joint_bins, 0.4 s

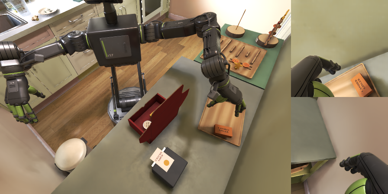R joints 92 61 -54 104 -105 98 -143, 489 -314 1056, 0 0 -100, 100 0 0, 96, tips 15 -12 123, 21 106 124, 4 106 125, -13 107 122, -28 104 102. L joints 125 49 -124 76 76 -85 83, 573 447 990, 0 1 -100, -48 -88 -1, 96, tips 15 9 124, 24 -103 125, 6 -103 126, -10 -40 66, -22 -39 59. Torso joints 299. Base. Camera 851 100 1534, -59 4 -81, 13 99 -4

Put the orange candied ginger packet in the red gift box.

129 128 128 127 128 129 128 255 128 128 128 128 128 128 128 128 128 128 128 128 128 128 128 88 131 133 101 114 154 132 255 128 128 128 128 128 128 128 128 128 128 128 128 128 128 128 127 128 128 128
